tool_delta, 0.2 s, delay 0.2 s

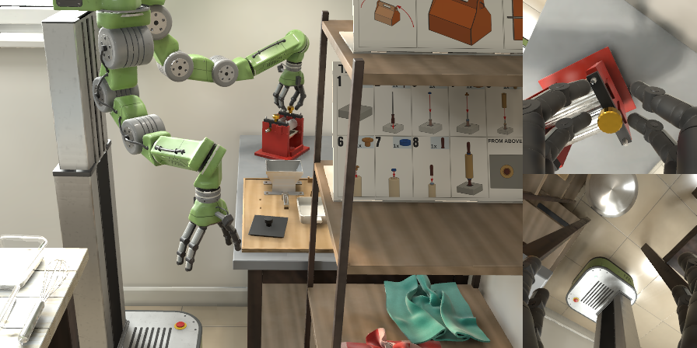R -115 782 1309, 0 100 0, -76 0 -65, 126, tips 18 -74 147, 18 74 147, -18 74 147, -18 -74 147. L 114 698 2266, -9 99 11, 85 1 53, 37, tips 18 27 147, 18 -26 146, -18 -27 146, -18 27 147. Base. Camera 869, 1 40 92, 100 -2 0

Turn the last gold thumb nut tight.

R500500500500500500500i500500500m500500500r500500500 L493487499515499394501t500500500i500500500m500500500r500500500 B500500500
